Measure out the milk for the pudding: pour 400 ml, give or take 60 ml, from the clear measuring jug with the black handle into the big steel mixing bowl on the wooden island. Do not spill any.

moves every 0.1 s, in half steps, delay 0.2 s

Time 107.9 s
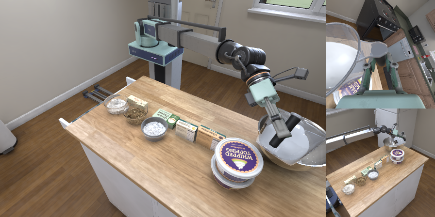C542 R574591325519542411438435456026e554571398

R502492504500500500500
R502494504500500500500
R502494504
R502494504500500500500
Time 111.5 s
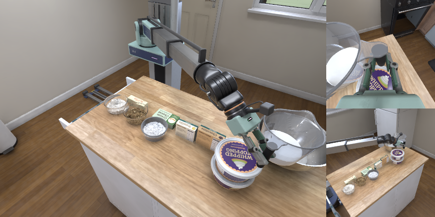C542 R570613322549555432419500442025e535584384

hold
hold
hold
hold
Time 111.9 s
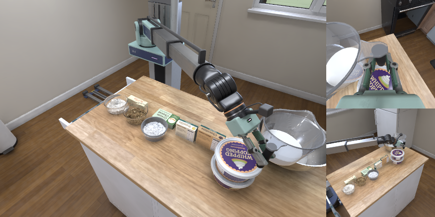C542 R570613322549555433419502442025e535585384

hold
hold
hold
hold
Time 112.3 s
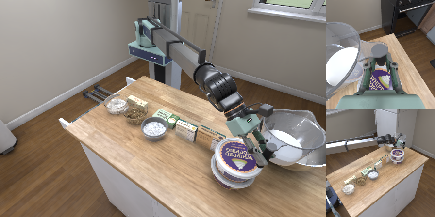C542 R570613322549555433419502442025e535585384

hold
hold
hold
hold
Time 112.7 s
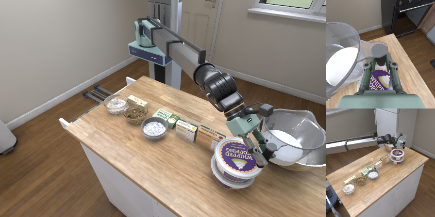C542 R570613322549555433419502442025e535585384

hold
R494496502
R486496504
R470494505
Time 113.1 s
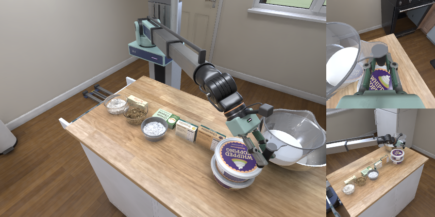C542 R570613322549555433419502442025e535585384

R456494507
R436494508500496496500
R420494508500494496500
R398492507500488496500
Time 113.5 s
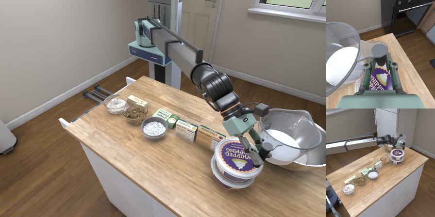C542 R567613322549555433419502442025e532584385

R384492505502484496500
R376492505502480498500
R374492502502478498500
R376492503500476498500
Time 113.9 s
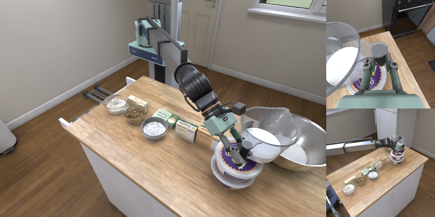C542 R552613323553555435422502437025e517584384

R376490503500476496500
R374490504500476496500
R374492504500476498500
R372494508502478498500
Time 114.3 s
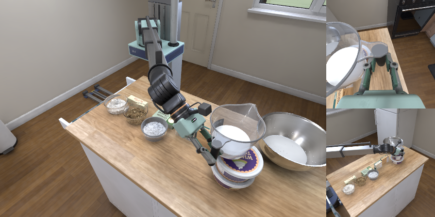C542 R534612323560555442430501429025e495584381

R372500508502482498500
R376518513502488498500
R386540513
R416574512
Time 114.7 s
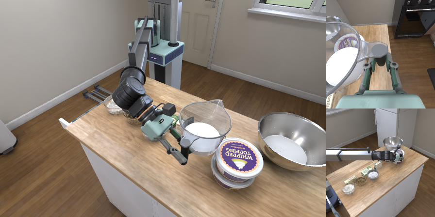C542 R511611324568555451441501419025e473583377

R448600509
R476610505
R490612504
R496600502
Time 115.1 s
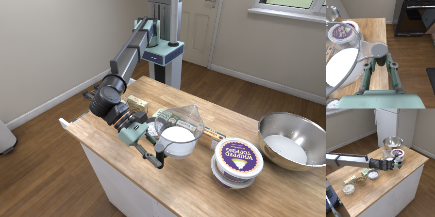C542 R496621325569554453443500418025e458592378

R500590502
R500576502
R500564502
R500552502
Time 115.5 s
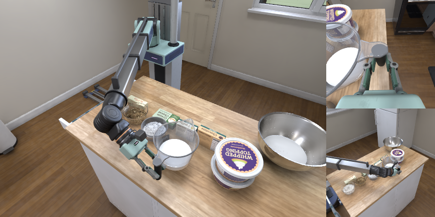C542 R495637326569555452443500418025e457608378

R500542502
R500528502
R500516502
R500508502
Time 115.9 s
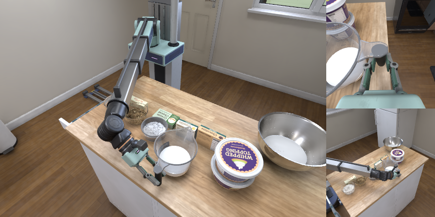C542 R495649326569555452443500418025e457617378

hold
R500500502502498498500
R500500502
hold
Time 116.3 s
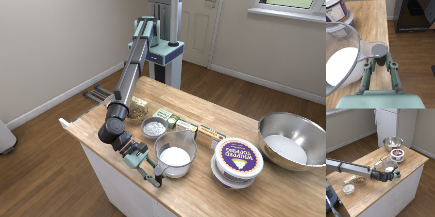C542 R495651326569555453443501418025e457619378

hold
R500500500498500502511
hold
hold
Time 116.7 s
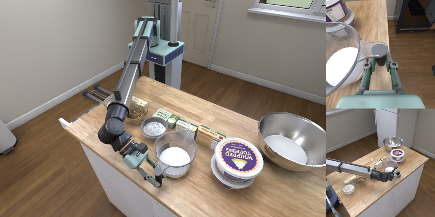C542 R495651326569555453444501417025e457619377

hold
hold
hold
R498500502
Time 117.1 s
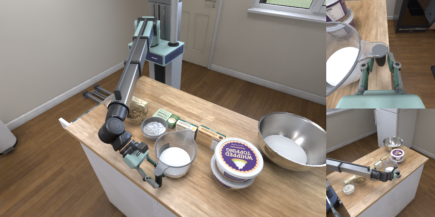C542 R495651326569555453443500418036e457619378

R494496504
R488490510
R480482515
R467474521
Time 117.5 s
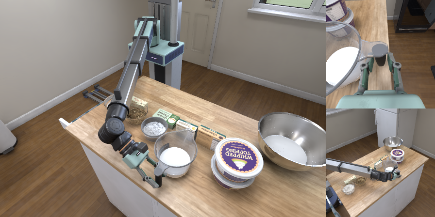C542 R495651326569555453444500417036e457619378

R457466529
R445456536
R435446544
R433434546
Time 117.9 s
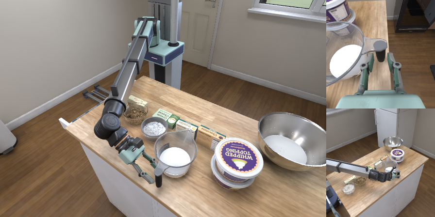C542 R490648329569555453444500417036e453616381

R433426546
R439418542500500500540
R445410538500500500540
R453414533500500500540
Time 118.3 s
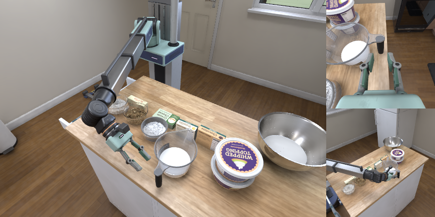C542 R480638336569555453443500418036e444607388

R461420525500500500540
R471438519500500500540
R482456511500500500525
R488474508
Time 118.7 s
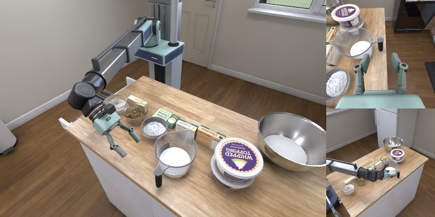C542 R472624342569555453443500418071e437595393

R494488504
hold
hold
hold
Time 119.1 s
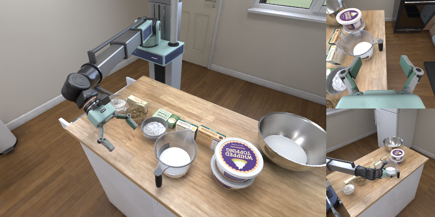C542 R469618343569555453443500418096e434589395

hold
hold
R500502498
hold
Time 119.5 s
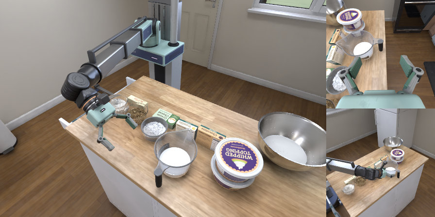C542 R469618343569555453443500418096e434589395

hold
hold
hold
hold
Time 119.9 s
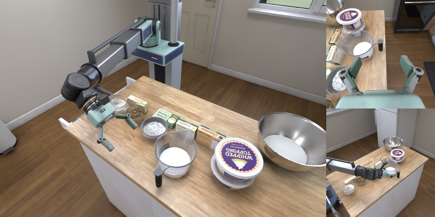C542 R469618343569555453443500418096e434590395

hold
hold
hold
hold
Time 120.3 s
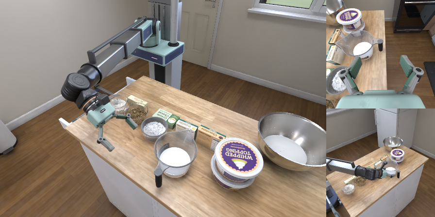C542 R469618343569555453443500418096e434590395

hold
hold
hold
hold
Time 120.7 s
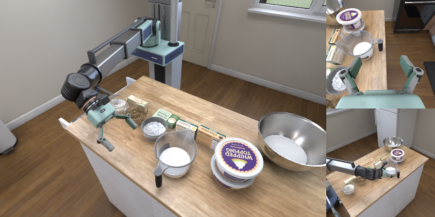C542 R469618343569555453443500418096e434590395

hold
hold
hold
hold
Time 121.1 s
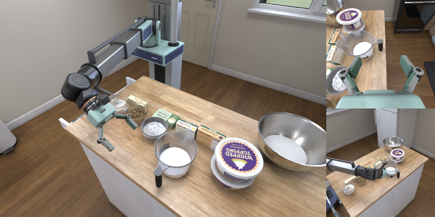C542 R469618343569555453443500418096e434590395

done
